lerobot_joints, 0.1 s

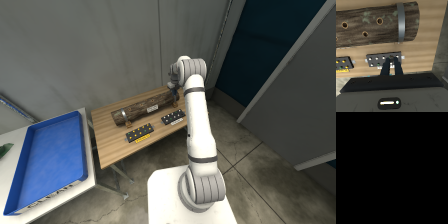R joints 3 49 72 0 59 -24, 723 -33 189, 0 -1 -100, 36 -93 1, 11. Torso joints 503. Camera 1 137 793, 66 -11 -75, -16 -99 0
{"j1.pos": 2.7, "j2.pos": 48.7, "j3.pos": 72.2, "j4.pos": -0.4, "j5.pos": 58.9, "j6.pos": -23.6, "grip.pos": 10, "t1.pos": 503.3}

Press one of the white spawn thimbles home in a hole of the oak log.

{"j1.pos": 0.2, "j2.pos": 54.3, "j3.pos": 59.0, "j4.pos": -0.3, "j5.pos": 66.3, "j6.pos": -21.2, "grip.pos": 8, "t1.pos": 503.3}
